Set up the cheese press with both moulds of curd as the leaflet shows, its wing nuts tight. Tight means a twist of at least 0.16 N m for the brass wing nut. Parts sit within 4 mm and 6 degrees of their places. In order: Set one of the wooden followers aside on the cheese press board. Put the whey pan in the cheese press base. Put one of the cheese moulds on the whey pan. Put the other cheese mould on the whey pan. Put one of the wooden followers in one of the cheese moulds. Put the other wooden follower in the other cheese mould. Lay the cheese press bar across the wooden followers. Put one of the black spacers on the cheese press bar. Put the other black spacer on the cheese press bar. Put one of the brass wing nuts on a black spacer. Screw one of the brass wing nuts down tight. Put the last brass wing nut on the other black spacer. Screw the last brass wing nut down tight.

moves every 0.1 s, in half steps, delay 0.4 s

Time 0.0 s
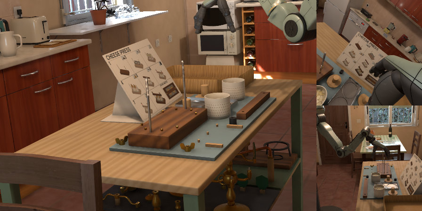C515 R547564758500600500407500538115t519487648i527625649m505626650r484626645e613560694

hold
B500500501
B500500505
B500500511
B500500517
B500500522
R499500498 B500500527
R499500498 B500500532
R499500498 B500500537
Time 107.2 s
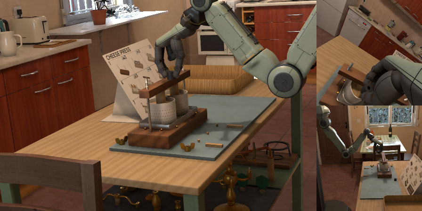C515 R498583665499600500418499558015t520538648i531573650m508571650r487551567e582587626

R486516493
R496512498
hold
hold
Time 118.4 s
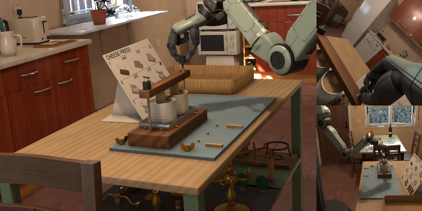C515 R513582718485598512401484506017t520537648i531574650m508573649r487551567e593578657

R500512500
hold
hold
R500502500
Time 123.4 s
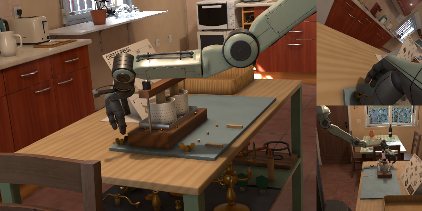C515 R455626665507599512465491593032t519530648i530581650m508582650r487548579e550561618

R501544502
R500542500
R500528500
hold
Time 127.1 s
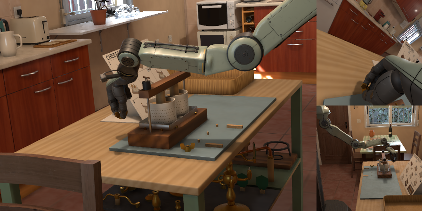C515 R458616678505599512454491589006t520543648i531569650m507568650r487552567e556566624

R569440557500480497500
R569442557500480497500
R570444555500480497500
R573446553499480498500
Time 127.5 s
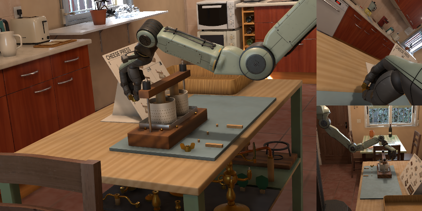C515 R470604688504599513443491582006t520543648i531569650m507568649r487552567e566574629

R578450552499480498500
R579452550500480497500
R578452549500480497500
R571458544499482498500
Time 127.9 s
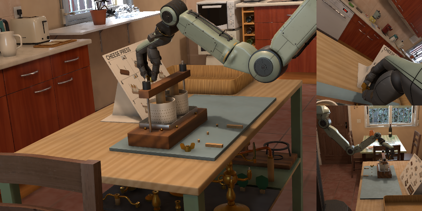C515 R486591701503599514431491572006t520543648i531569650m507568649r487552567e574578637

R560472538499486498500
R539494527499492498500
R520512514499496498500t499514496i498493498m500493497
R507514505
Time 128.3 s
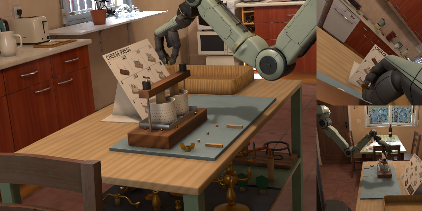C515 R503580712501599515420492560006t520543648i531569650m507568649r487552567e581578646

R500506500
hold
R500500500
hold
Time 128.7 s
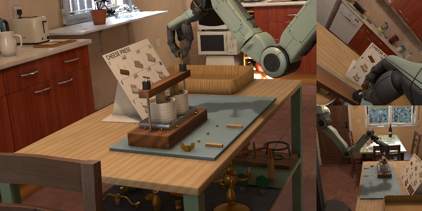C515 R513577718500599514416493553006t520543648i531569650m507568649r487552567e586579651

hold
R499500498500496500500
R500500500498494501500
R500498500498494501500
R500498500498494501500
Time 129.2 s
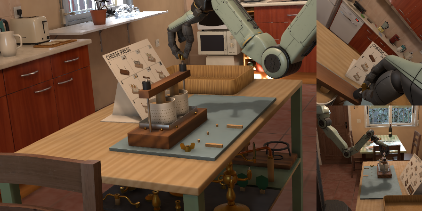C515 R513578718501599514416493553006t520543649i530569650m507568650r487552567e586579651

R500500500497494503500
R503500500496494501500
R503500500497494500500
R500500500498494501500
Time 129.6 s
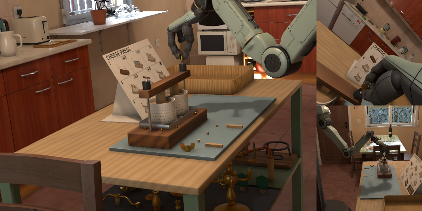C515 R512578718500599514414493550006t520543649i530569650m507568650r487552567e586579651

R499500498498494501500
R502500499498496501500
R502506499
R500514500500498500500
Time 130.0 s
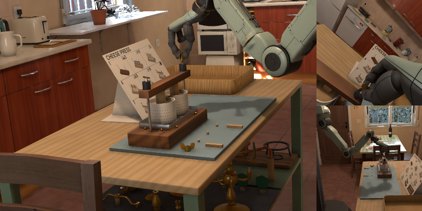C515 R513578718498599512412493547006t520543649i530569650m507568650r487552567e587578653

R500510500
hold
hold
R500502500
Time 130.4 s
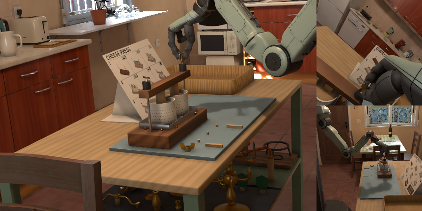C515 R513579718497599511410493544006t520543649i530569650m507568650r487552567e588578653

R500504500
R500504500
R500502500500504500500
R499504498500516500500
R499502498500530500500
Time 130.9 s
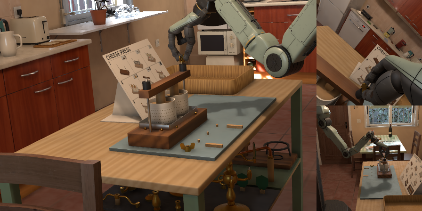C515 R513580718497599511410493543006t520543649i530569650m507568650r487552567e588579653

R499502498499536498500
R497504500499538498500
R497502500500538500500
R499502498500536500500
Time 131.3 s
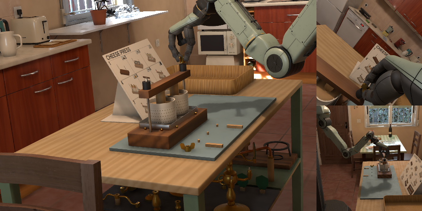C515 R513581718498599511413493548006t519543649i530568650m507568650r487552567e588579651

R500504500500522500500
R500502500502508499500
hold
hold
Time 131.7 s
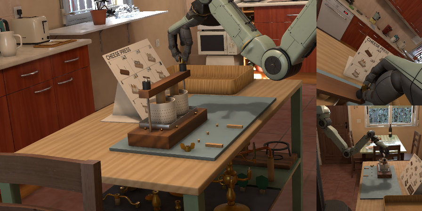C515 R512581717501599510429493570006t518543649i530568650m507569650r487552567e585580648

Rt501511496i499496498m500494497
Rt500504499i500499499m500498499
Rt500499500i500501500m500501500
R500502500
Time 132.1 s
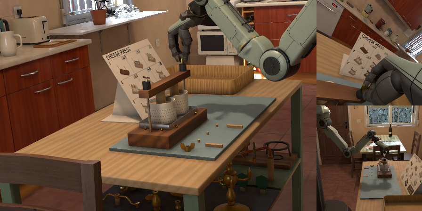C515 R512581717502599511437493577006t518543649i530568650m507569650r487552567e584580646

Rt500499500i500501500m500501500
Rt500499500m500501500
Rt500497500i500503500m500503500
Rt501493500i500508500m500507500r500498503
Rt501491500i500511500m500510500r500497507
Rt501490500i500511500m500510500r500497508
Rt500490500i500510501m500510500r500499507
Rt500492500i500507501r500500505
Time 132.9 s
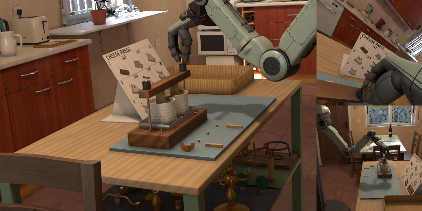C515 R512581717502599511437493577012t518540649i530570650m508572650r487552567e584580646

Ri500504500
Rm501501500r500500502
hold
hold
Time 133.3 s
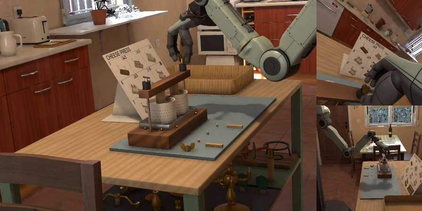C515 R512581717502599511437493577036t519529649i530584650m508584650r487549576e584580646

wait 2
R484490503502494511500
R468482507503490521500
R461486510503488519500
R459496514502488511500
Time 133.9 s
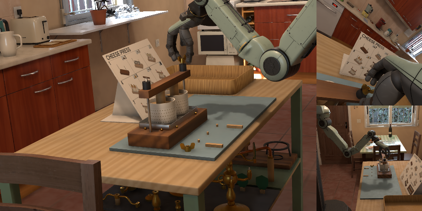C515 R512581717502599511437493577045t519524649i530588650m509588650r487549579e584580646

R468500528501490507500
R482500540500490503500t501503500
R503500543501490502500t501505499
R523500535501490502500
